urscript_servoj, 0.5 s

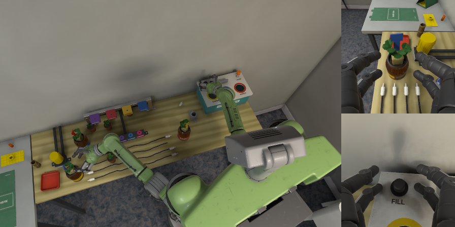R joints 18 -12 49 62 27 -50 86, 676 -344 161, 83 -9 -54, -11 -99 1, 61, tips 19 -39 146, 18 39 147, -18 37 147, -18 -37 147. L joints 18 -5 57 47 108 84 -50, 551 538 185, 18 80 -57, 97 -22 -1, 57, tips 18 37 147, 18 -37 147, -18 -37 147, -18 37 147. Torso joints 779. Base. Camera -3 323 1446, 40 -25 -88, -49 -87 2
servoj([0.3099, -0.2053, 0.8480, 1.0840, 0.4734, -0.8749, 1.5040]) # right
rq_move(131) # right
set_thumb([0.019, -0.039, 0.146]) # right
set_index([0.018, 0.039, 0.147]) # right
set_middle([-0.018, 0.037, 0.147]) # right
set_ring([-0.018, -0.037, 0.147]) # right
servoj([0.3205, -0.0955, 1.0000, 0.8141, 1.8823, 1.4594, -0.8786]) # left
rq_move(139) # left
set_thumb([0.018, 0.037, 0.147]) # left
set_index([0.018, -0.037, 0.147]) # left
set_middle([-0.018, -0.037, 0.147]) # left
set_ring([-0.018, 0.037, 0.147]) # left
set_torso([0.779])
set_base([0.000, 0.000, 0.0000])

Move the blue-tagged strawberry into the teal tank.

servoj([0.3393, -0.3812, 0.9647, 1.2593, 0.7407, -1.0785, 1.3496]) # right
rq_move(137) # right
set_thumb([0.019, -0.037, 0.146]) # right
set_index([0.018, 0.037, 0.147]) # right
set_middle([-0.018, 0.036, 0.147]) # right
set_ring([-0.018, -0.036, 0.147]) # right
servoj([0.2987, 0.0005, 0.9182, 0.7383, 1.8218, 1.4954, -0.7712]) # left
rq_move(140) # left
set_index([0.018, -0.036, 0.147]) # left
set_middle([-0.018, -0.036, 0.147]) # left
set_ring([-0.018, 0.036, 0.147]) # left
